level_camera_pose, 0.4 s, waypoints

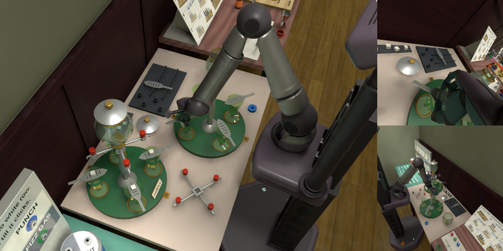R 4 1199 906, 0 100 0, -32 0 95, 17, tips 17 25 106, 17 69 107, 6 45 63, -10 43 56, -22 42 50. Base. Camera 1335, 2 81 59, 100 -2 0
R501800477500600500468500595017t500500500i500500500m500500500r500500500l500500500 B500500500

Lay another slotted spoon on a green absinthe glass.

R501800477500600500469500595014t501500500i500499500r500499500 B500499500
